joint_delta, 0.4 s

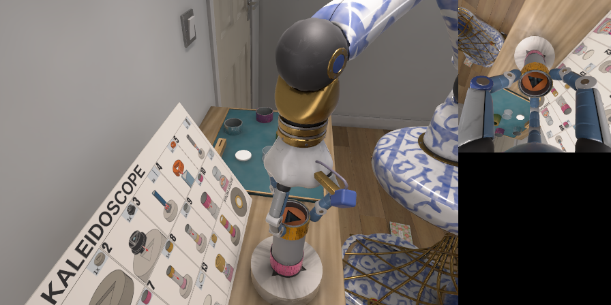R joints -56 37 18 71 -11 74 45, 273 506 1000, 0 1 -100, 88 48 0, 54, tips 0 -34 146, 31 18 146, -30 17 146. Torso joints 498. Base. Camera 158 806 1364, 49 -63 -61, -81 -58 -5

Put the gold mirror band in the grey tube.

R500531491561491409508485t500511496i485491495m515491495 B500500500
